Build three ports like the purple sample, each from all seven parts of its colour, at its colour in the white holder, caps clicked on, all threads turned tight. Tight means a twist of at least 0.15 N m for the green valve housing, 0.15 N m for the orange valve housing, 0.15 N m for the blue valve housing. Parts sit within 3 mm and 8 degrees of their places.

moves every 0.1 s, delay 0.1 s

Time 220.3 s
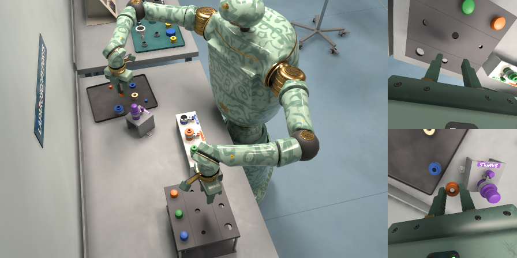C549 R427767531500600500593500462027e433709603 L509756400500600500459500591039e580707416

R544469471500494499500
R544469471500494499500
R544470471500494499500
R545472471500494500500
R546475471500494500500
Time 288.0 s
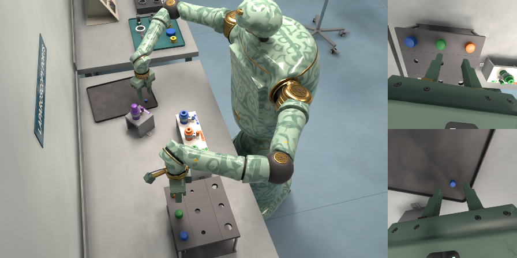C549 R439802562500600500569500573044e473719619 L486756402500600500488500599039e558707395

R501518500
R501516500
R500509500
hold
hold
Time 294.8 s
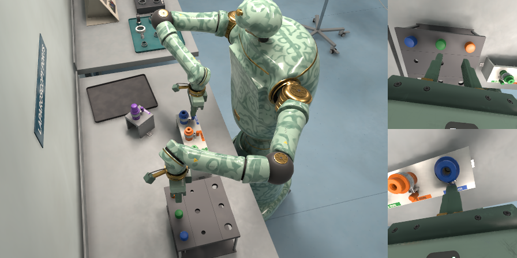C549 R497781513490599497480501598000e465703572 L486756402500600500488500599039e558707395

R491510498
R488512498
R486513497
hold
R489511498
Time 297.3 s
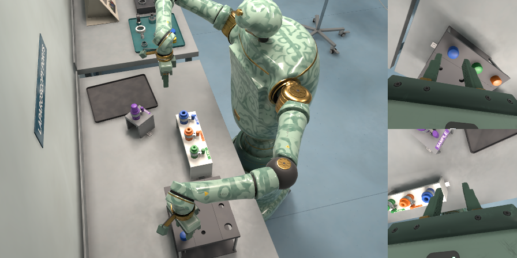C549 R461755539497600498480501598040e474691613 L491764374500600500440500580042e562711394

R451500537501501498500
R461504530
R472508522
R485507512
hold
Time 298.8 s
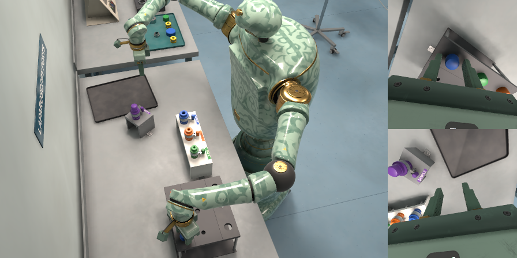C549 R440757555500600500480500598040e476694618 L491775374500600500440500580042e561715394

hold
L501500500500500500482
hold
hold
hold
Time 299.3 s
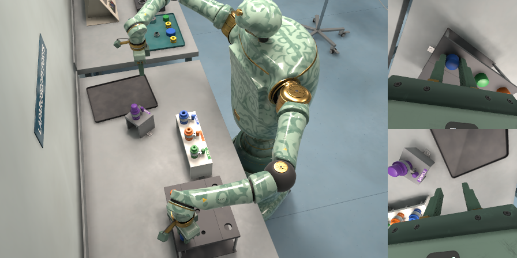C549 R440757555500600500480500598040e476694618 L491775374499600500440500580027e561715394

L500497501
L500485501
L500471500
L501462500
L501457500
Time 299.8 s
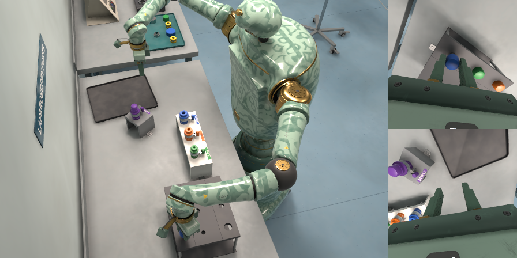C549 R440757555500600500480500598040e476694618 L491764374499600500440500580027e562711394

L500456500
L500457500
L500456501
Re500501500 L500457504e494477506
L500462518
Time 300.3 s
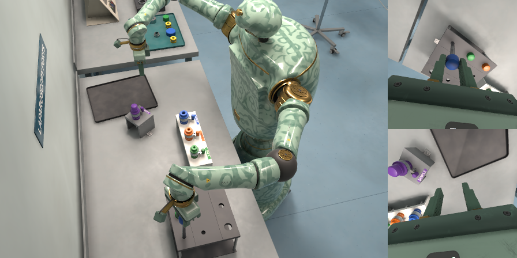C549 R440757555500600500480500598040e476694618 L491740374499600500441500580027e559701396

L500467534
L500479548
L500490557
L500497561
L500501562
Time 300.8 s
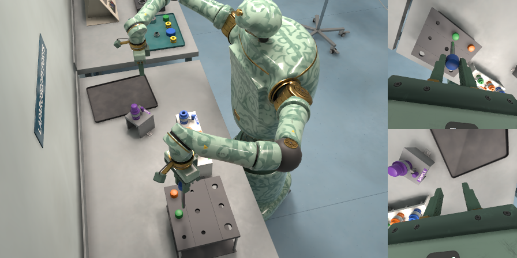C549 R440757555500600500480500598040e475694618 L490730400499600499441500581027e561693397

L500502563
L500502563e489486509
L500501563502500500500e485486511
L500501563e481488513
L499502563
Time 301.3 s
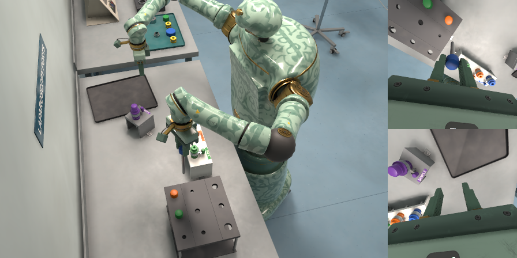C549 R440757555500600500480500598040e476694618 L489731438499600500441500580027e554687402

L499502562
L499502562
L500502563
L500501563
L499501563
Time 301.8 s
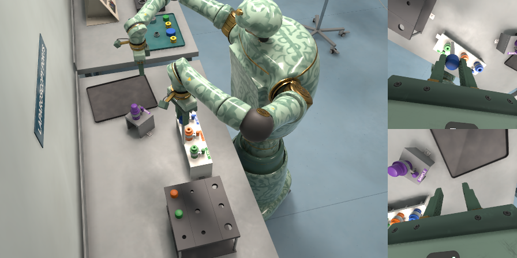C549 R440757555500600500480500598040e476694618 L488732468500600500441500581027e539680416

L499501563e473486539
L499502563
L499502562501500501500
L499504559
L500507547
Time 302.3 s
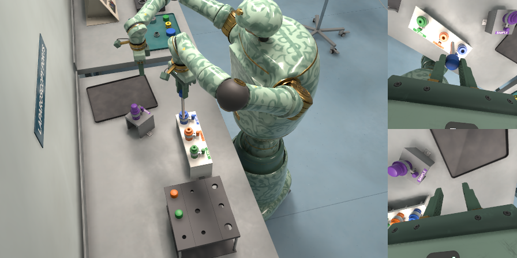C549 R440757555500600500480500598040e476694618 L487733502500600500441500580027e524674439

L500510534
L500507518
hold
hold
hold
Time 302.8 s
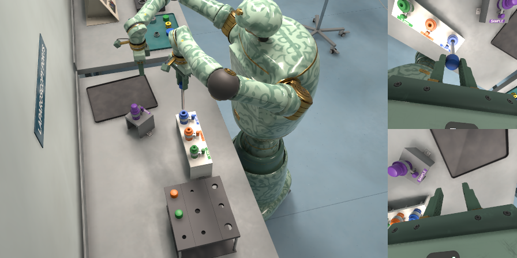C549 R440757555500600500480500598040e476694618 L487736511500600500441499580027e521675446

L501508502
L502515503
L502516501
L501512500e498504500
L501506500
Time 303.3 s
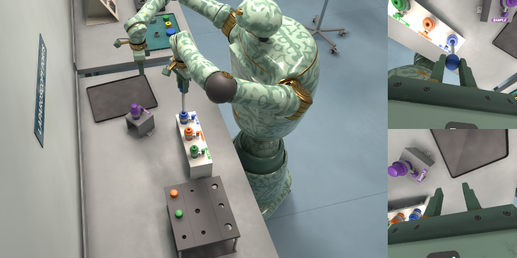C549 R440757555500600500480500598040e476694618 L487743512500600501441499580027e519678446

hold
hold
hold
L501511500
L501523500
L501529500
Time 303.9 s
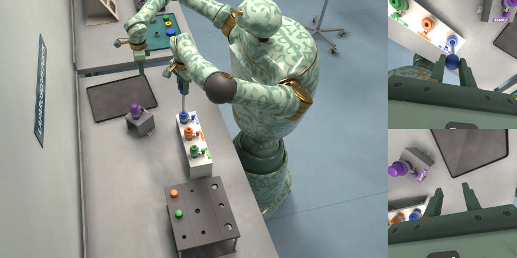C549 R440757555500600500480500598040e476694618 L488746512499600500441499580027e517681446

L502531500
L502529500
L501523500
L501513500
L501503501
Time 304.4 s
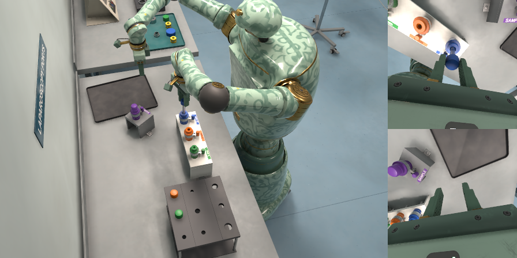C549 R440757555500600500480500598040e476694618 L488761512500600500440499580027e514689445

hold
L501499500
hold
hold
hold
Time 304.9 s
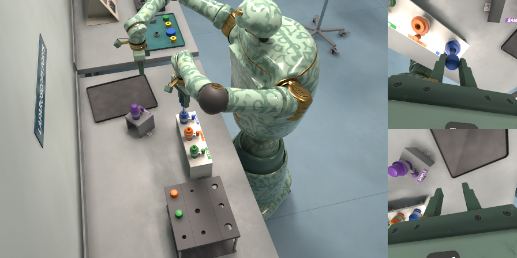C549 R440757555500600500480500598040e476694618 L488762512499600500440499580027e514689445

L500513500
L499527500
R500500500 L499528499e495514502
L500522500e496512502
L501512500e498508499
